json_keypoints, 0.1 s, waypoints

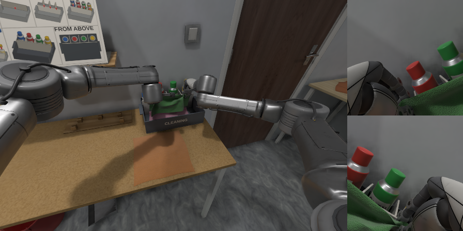R 826 -283 127, 38 7 -92, 92 -2 38, 0, tips 17 39 135, 26 54 136, 5 55 137, -11 51 131. L 819 -93 141, 46 -6 -89, -89 -4 -46, 0, tips 19 -49 131, 24 -62 135, 8 -57 135, -11 -54 132. Base. Head -15 38. Camera 140 -25 546, 76 -20 -62, -26 -97 0
{"right": {"points": [780.1, -291.1, 237.1, 817.0, -282.5, 122.8, 835.5, -282.8, 130.5], "thumb": [16.5, 38.9, 135.3], "index": [26.2, 53.5, 135.6], "middle": [4.9, 54.8, 137.1], "ring": [-11.3, 51.2, 130.9]}, "left": {"points": [763.8, -86.0, 247.8, 809.7, -93.1, 136.7, 827.5, -92.3, 145.8], "thumb": [18.6, -49.2, 131.3], "index": [24.3, -62.3, 134.8], "middle": [8.3, -57.1, 135.2], "ring": [-11.2, -54.1, 131.5]}, "base": [0.0, 0.0, 0.000], "head": [-0.262, 0.663]}

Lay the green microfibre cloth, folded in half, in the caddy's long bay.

{"right": {"points": [782.1, -290.8, 227.9, 818.7, -282.2, 113.5, 837.8, -282.5, 121.5], "thumb": [22.1, 80.7, 113.8], "index": [18.7, 32.0, 124.7], "middle": [5.7, 39.9, 128.3], "ring": [-11.3, 51.9, 131.8]}, "left": {"points": [767.8, -84.9, 237.9, 813.5, -91.9, 126.7, 831.3, -91.1, 135.7], "thumb": [21.7, -75.7, 116.7], "index": [21.5, -42.5, 125.8], "middle": [6.1, -44.6, 129.2], "ring": [-11.3, -55.0, 131.5]}, "base": [-0.1, -0.7, 0.000], "head": [-0.253, 0.663]}
